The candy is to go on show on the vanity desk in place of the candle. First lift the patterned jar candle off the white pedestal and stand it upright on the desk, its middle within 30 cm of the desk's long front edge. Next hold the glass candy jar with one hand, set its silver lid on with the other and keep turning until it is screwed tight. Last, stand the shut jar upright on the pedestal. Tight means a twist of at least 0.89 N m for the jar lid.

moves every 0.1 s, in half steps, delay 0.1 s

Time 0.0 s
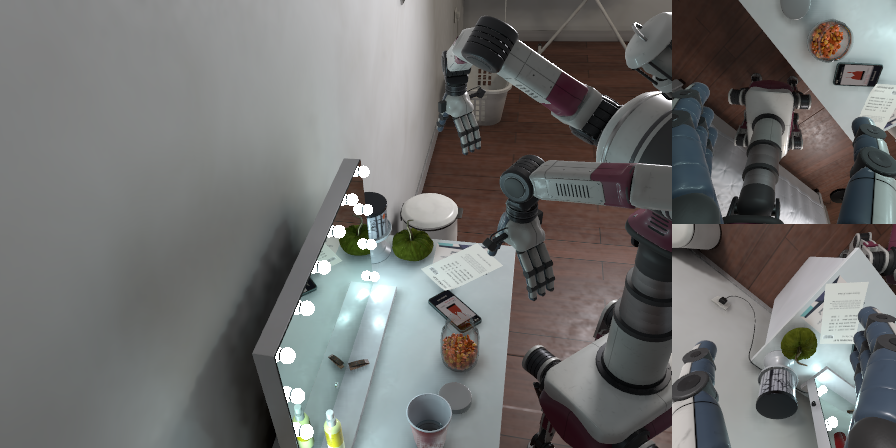C539 R559749650500600500550500413126t500425645i523574647m500574647r477574647e568651581 L569738493500600500450500587126t500576645i523426647m500426647r477426647e629660445

hold
R500502500500502500500
R496506496498508502500
R490514492492522506500
R482524488488536512500e502498526
R474534484482550514500e502498538
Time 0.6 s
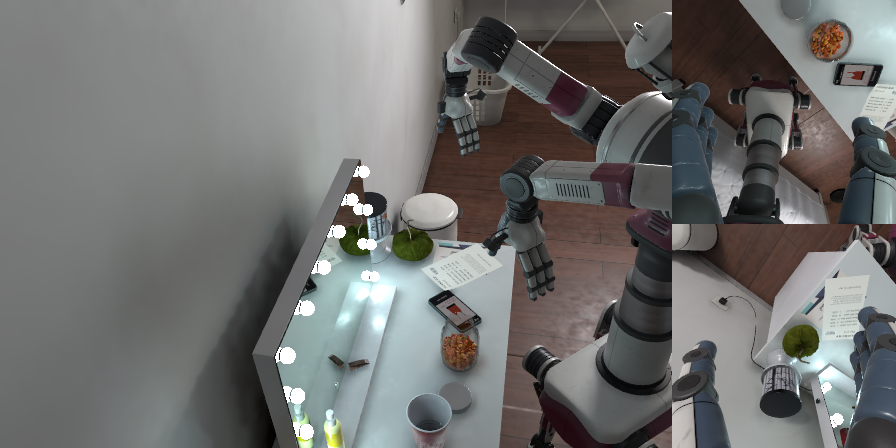C539 R558751648497600497540498409126t500425645i523574647m500574647r477574647e567651584 L569738493500600500450500586126t500576645i523426647m500426647r477426647e629660445

R468540478476564516500e502500544
R460544472468578516500e502504552
R454546470462590516500e504506558
R450544468454598514500e504508564
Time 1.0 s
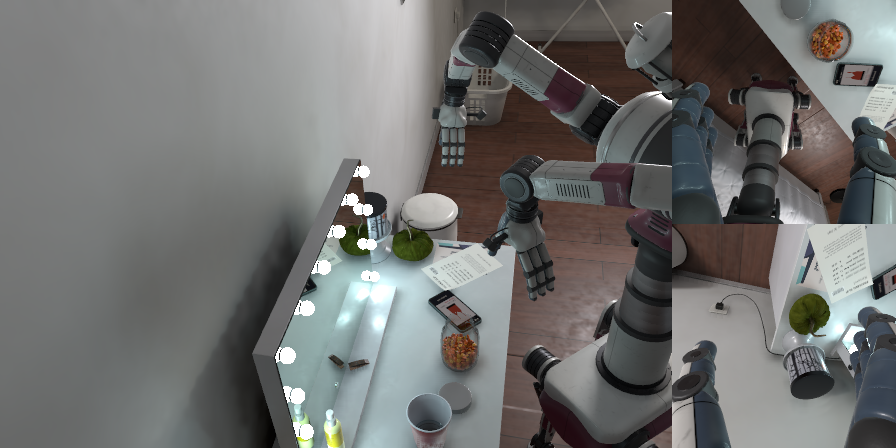C539 R550760643481597483492482402126t500425645i523574647m500574647r477574647e567652594 L569739493500600500450500586126t500576645i523426647m500426647r477426647e629660445

R446542468446604512500e506510568
R444538468438608508500e508514572
R442534470430610504500e510518572
R444530472426610500500
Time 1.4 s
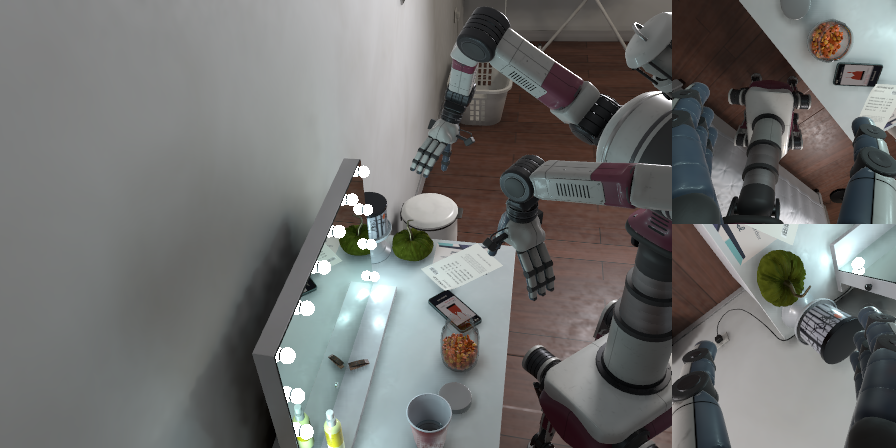C539 R540768637459587472438451439126t500425645i523574647m500574647r477574647e568654605 L569738493500600500450500586126t500576645i523426647m500426647r477426647e629660445

R446524476422606498500
R450520480420600498500
R456518484420594496500e514528560
R462516488422584496500e510530550
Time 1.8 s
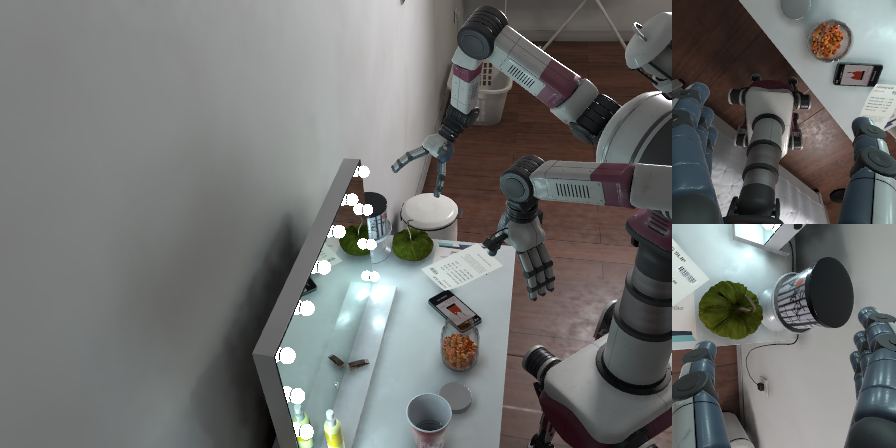C539 R528773631436570468423443529126t500425645i523574647m500574647r477574647e571659619 L569738493500600500450500586126t500576645i523426647m500426647r477426647e629660445

R468514490428574496500e510528544
R474512494436562496500e510526540
R480510496446550496500e508522532
R486508498458538498500e506518524
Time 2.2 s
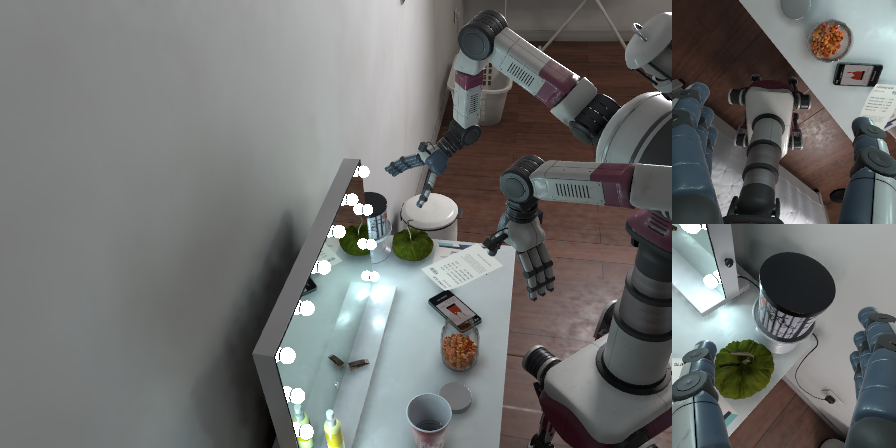C539 R520776629422557474455478587126t500425645i523574647m500574647r477574647e573665628 L569738493500600500450500586126t500576645i523426647m500426647r477426647e629660445

R490506498472526498500e504512514
R496502498486514500500e502506506
R498500500
hold
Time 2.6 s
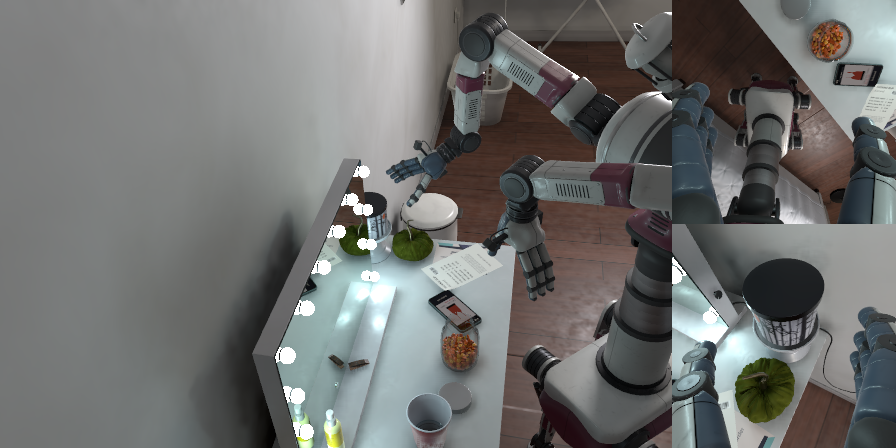C539 R518777629418553479475500597126t500425645i523574647m500574647r477574647e574668632 L569739493500600500450500586126t500576645i523426647m500426647r477426647e629660445

R500500500500500500500
hold
hold
R494504498
R488510498
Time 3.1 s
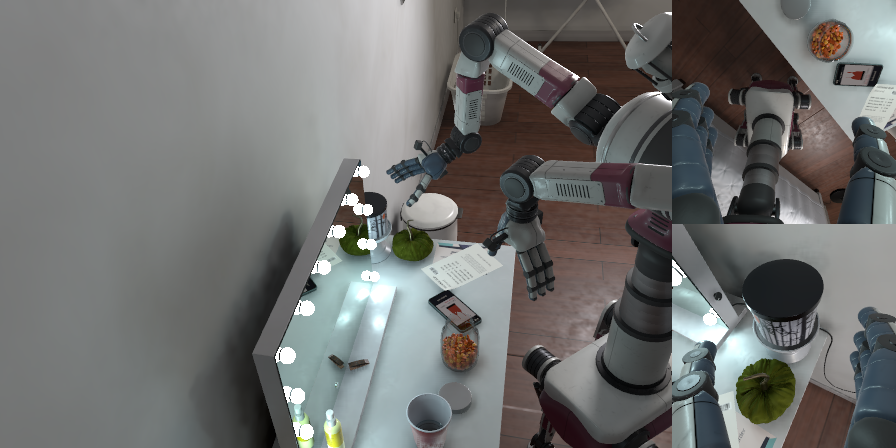C539 R517777629418553479475500597126t500425645i523574647m500574647r477574647e574668632 L569738493500600500450500586126t500576645i523426647m500426647r477426647e629660445

R474520494
R462532492
R450542488
R444550486
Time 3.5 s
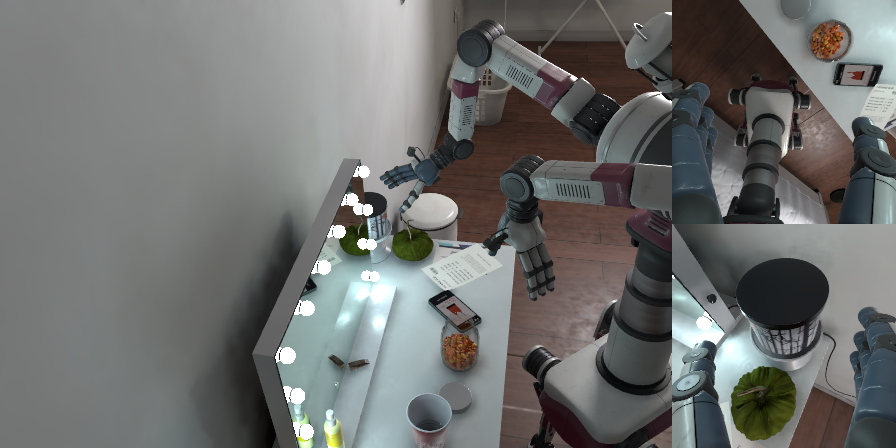C539 R510784627418553479475500597126t500425645i523574647m500574647r477574647e572675635 L569738493500600500450500586126t500576645i523426647m500426647r477426647e629660445

R444548486
R448540488
R456530490
R462524492
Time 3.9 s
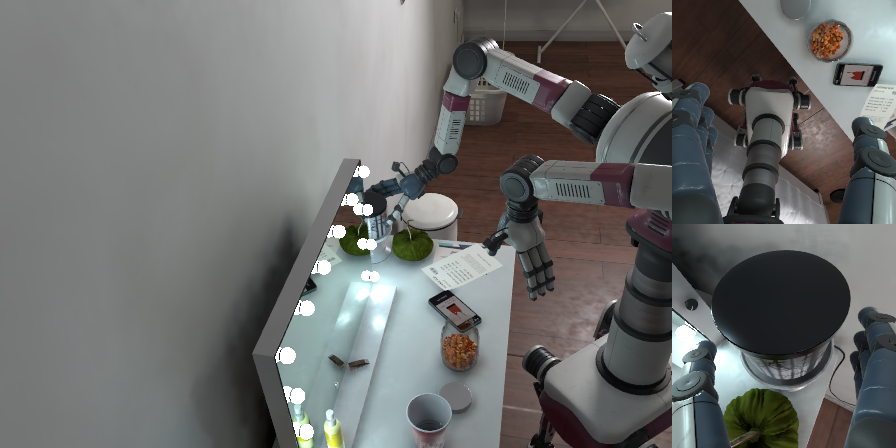C539 R500792625418553479475500597126t500425645i523574647m500574647r477574647e571684638 L569738493500600500450500586126t500576645i523426647m500426647r477426647e629660445

R470520494
R476514494
R482510494
R488506496
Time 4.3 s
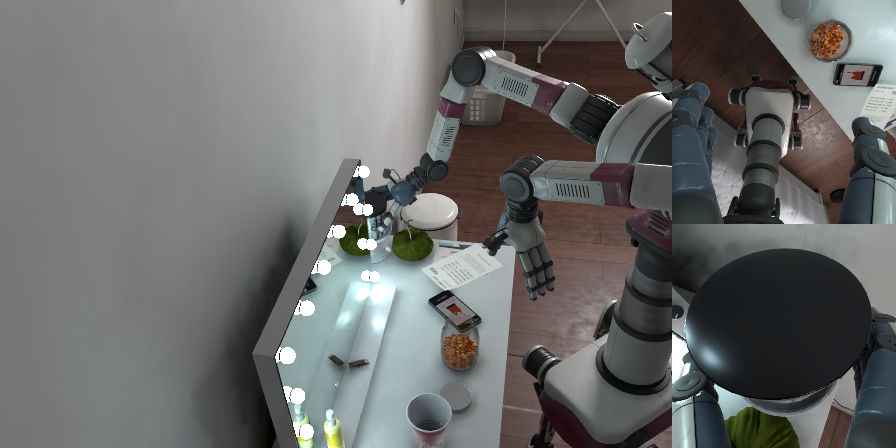C539 R493796623418553479475500597126t500425645i523574647m500574647r477574647e570691639 L569738493500600500450500586126t500576645i523426647m500426647r477426647e629660445

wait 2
Rt500501500i500499500m500499500r500499500
Rt500505500i500495500m500495500r500495500
hold
Rt500504500i500496500m500496500r500496500
Rt500503500i500496500m500496500r500496500
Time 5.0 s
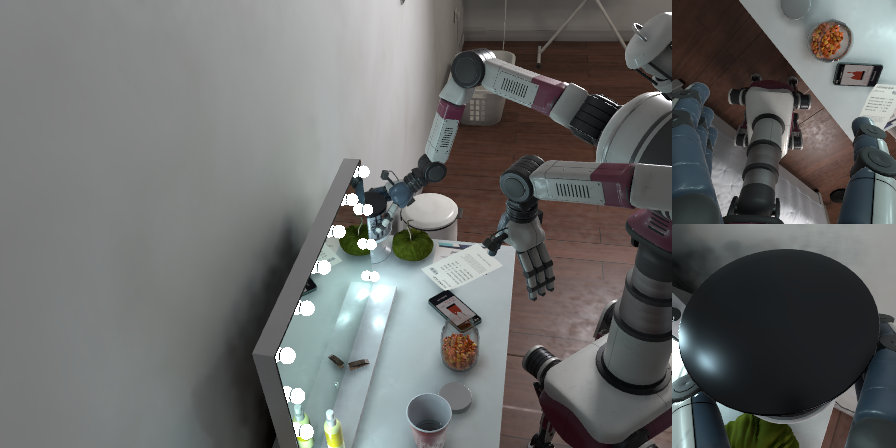C539 R492796623418553479475500597122t500429645i523569647m500569647r477569647e570692639 L569738493500600500450500586126t500576645i523426647m500426647r477426647e629660445

Rt500503500i500496500m500496500r500496500
Rt500503500i500496500m500496500r500496500
Rt500503500i500496500m500496500r500496500
Rt500503500i500496500m500496500r500496500
Rt500503499i500496499m500496499r500496499
Rt500503499i500496499m500496499r500496499
Rt500498500i500501500m500502500r500496500
Rt500509502i500495501m500495501r500496501
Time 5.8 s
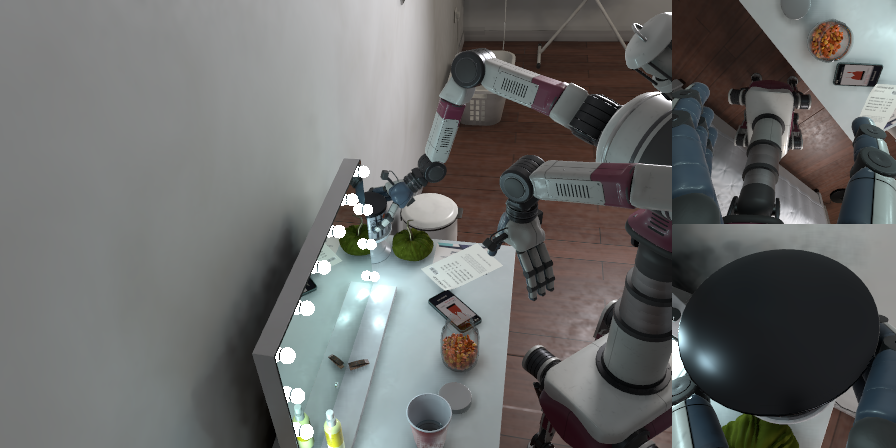C539 R492796623418553479475500597108t500435645i523560646m500561646r477559646e570692639 L569738493500600500450500586126t500576645i523426647m500426647r477426647e629660445

Rt500525503i500487502m500487502r500489502
Rt500540500i500479502m500478502r500480502
R500494500t500541499i500478501m500478501r500478501
R500486500t500542498i500477501m500476501r500477501
R498470498r500477500
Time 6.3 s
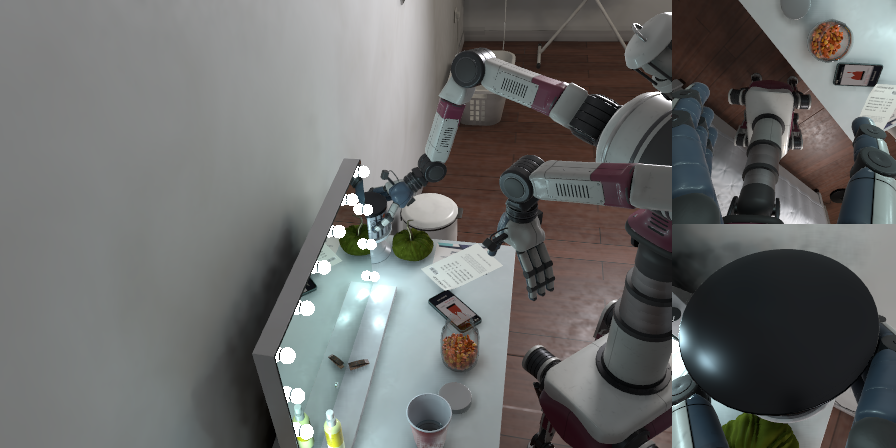C539 R493796623418553479475500597104t500437646i523559647m500559647r477558647e570691639 L569739493500600500450500586126t500576645i523426647m500426647r477426647e629660445

R500450496
R510438494
R526438490
R548450482500498500500
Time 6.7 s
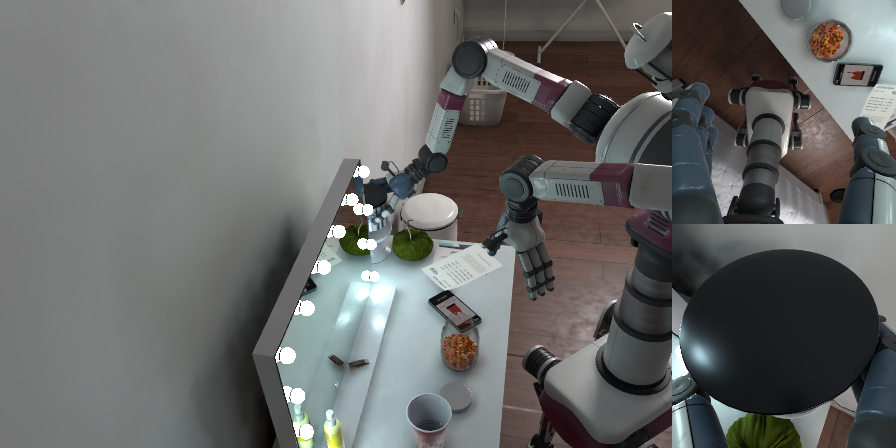C539 R495785622418553479475500597104t500437646i523559647m500559647r477558647e570679635 L569738493500600500450500586126t500576645i523426647m500426647r477426647e629660445

R568464472500496500500
R586478466500496502500
R596484461500496502500
R600490457500496500500
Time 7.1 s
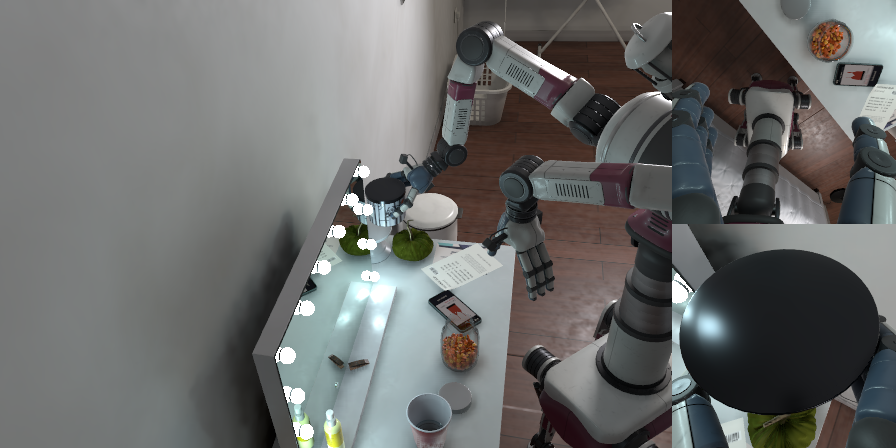C539 R509780617418553477473499596104t500437646i523559647m500559647r477558647e572672633 L569738493500600500450500586126t500576645i523426647m500426647r477426647e629660445

R596492453498494500500
R580500442498494500500
R560510428500494500500
R540520414500494500500
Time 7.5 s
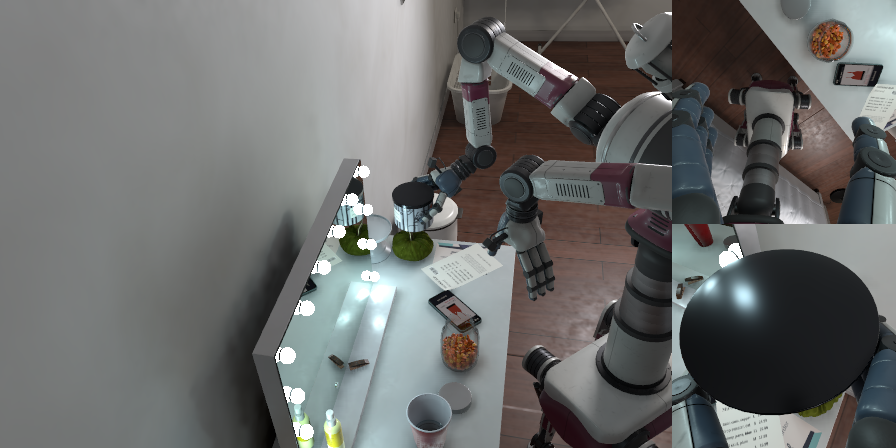C539 R528780603419553475470500595104t500437646i523559647m500559647r477558647e572671632 L569738493500600500450500586126t500576645i523426647m500426647r477426647e629660445

R523526404498492500500
R515530398498492500500
R511532396500494500500
R503534398500494500500e470580494
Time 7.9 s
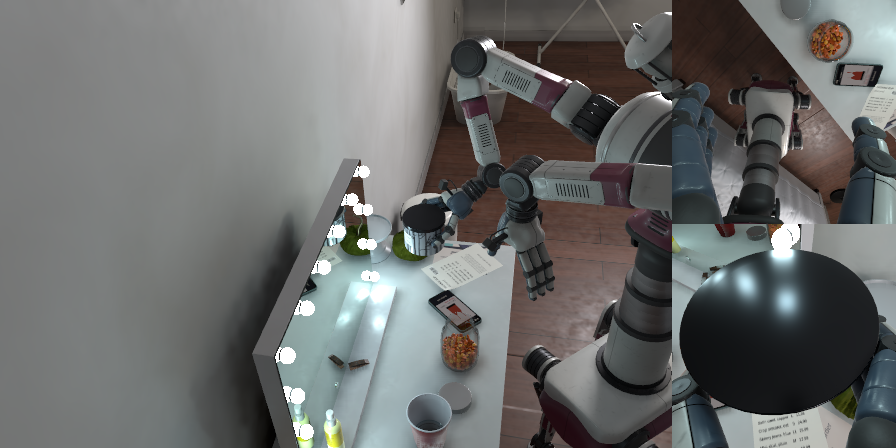C539 R532787582420553472466499594104t500437646i523559647m500559647r477558647e567685634 L569738493500600500450500586126t500576645i523426647m500426647r477426647e629660445

R493534400500492500500e458568464
R481538404498492498500e448550434
R469542406498492498500
R462544410500492498500
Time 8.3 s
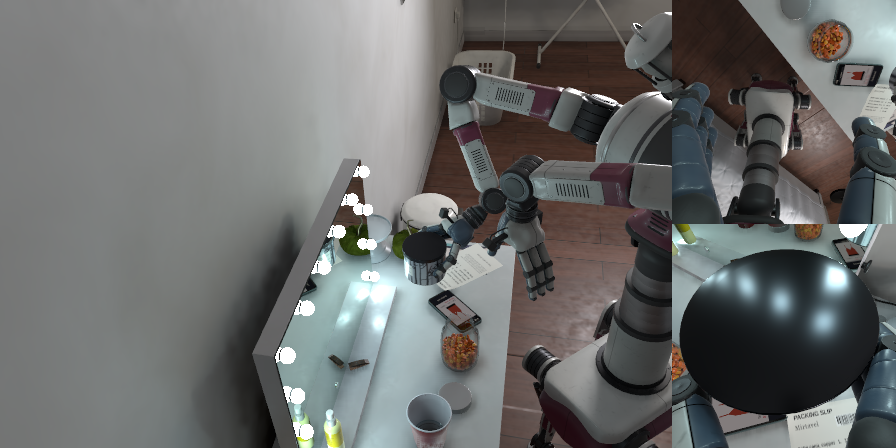C539 R528795565422554469463499593104t500437646i523559647m500559647r477558647e560696626 L569738493500600500450500586126t500576645i523426647m500426647r477426647e629660445

R460544416500494498500
R466546430500494498500
R474548448
R486546470
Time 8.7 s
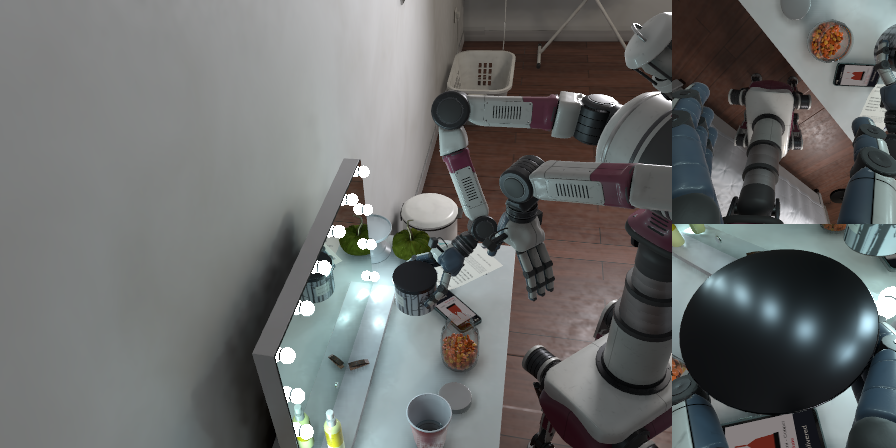C539 R521805549424555466459499591104t500437646i523559647m500559647r477558647e551703607 L569739493500600500450500586126t500576645i523426647m500426647r477426647e629660445

R494542488498498498500
R500532496
R500520500
R502510500
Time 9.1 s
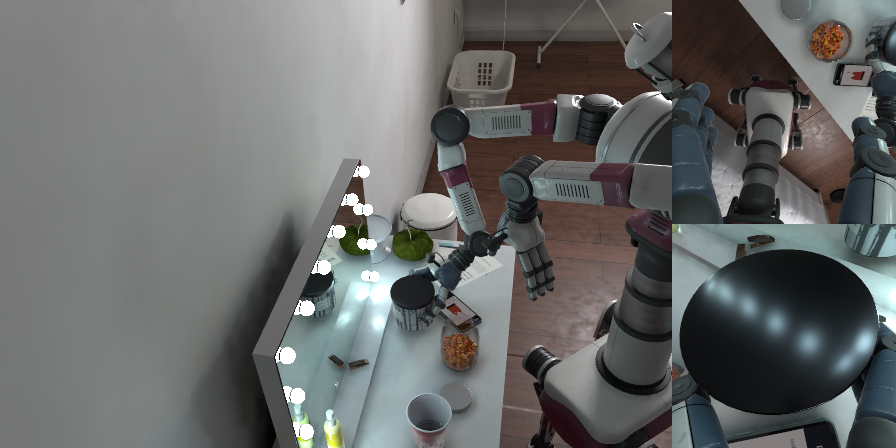C539 R519814546424555465458500591104t500437646i523559647m500559647r477558647e549711600 L569738493500600500450500586126t500576645i523426647m500426647r477426647e629660445

hold
hold
hold
hold
R500502500
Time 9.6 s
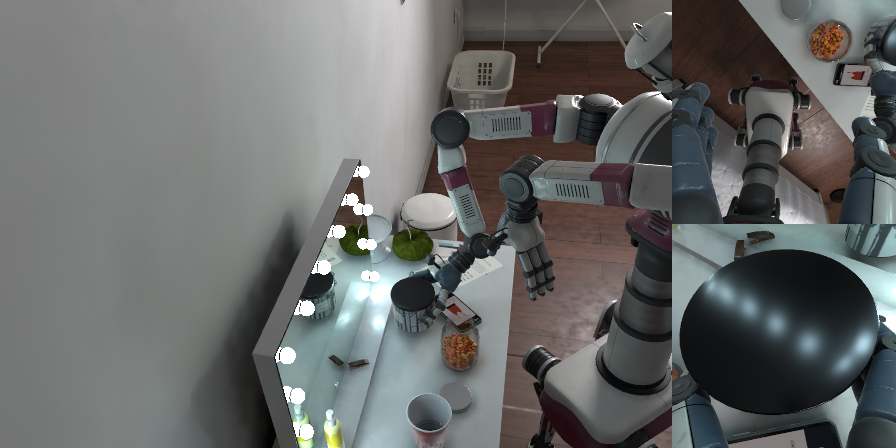C539 R519815546424555465458500591104t500437646i523559647m500559647r477558647e549712600 L569738493500600500450500586126t500576645i523426647m500426647r477426647e629660445

R500506500
R502508500
R502508500
R502508500
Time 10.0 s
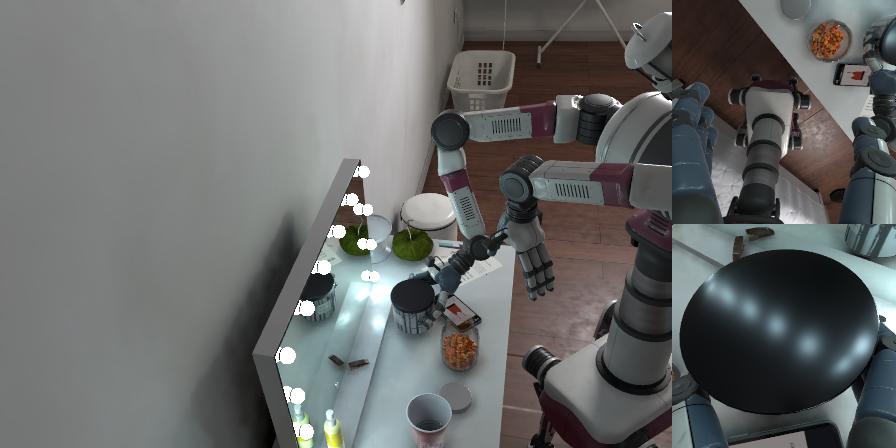C539 R519817546424555465458500591104t500437646i523559647m500559647r477558647e549714599 L569739493500600500450500586126t500576645i523426647m500426647r477426647e629660445

R502508500
R502508502
R500508502
R502510502
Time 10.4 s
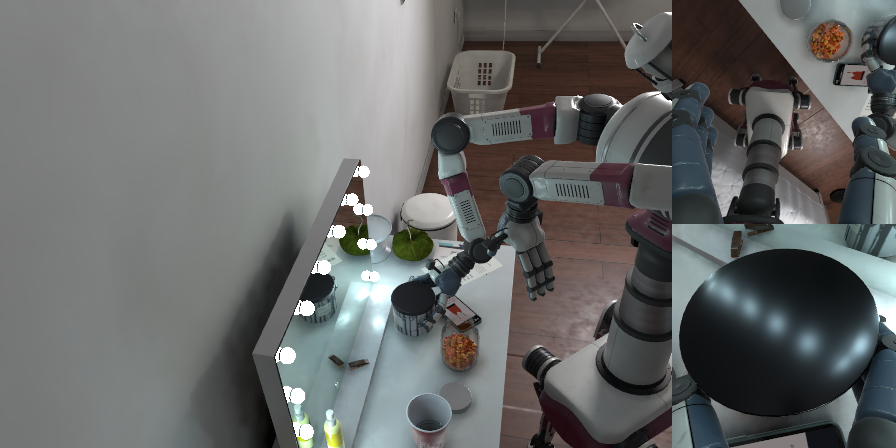C539 R519819546424555465458500591104t500437646i523559647m500559647r477558647e549716598 L569738493500600500450500586126t500576645i523426647m500426647r477426647e629660445

R502496500
hold
hold
hold
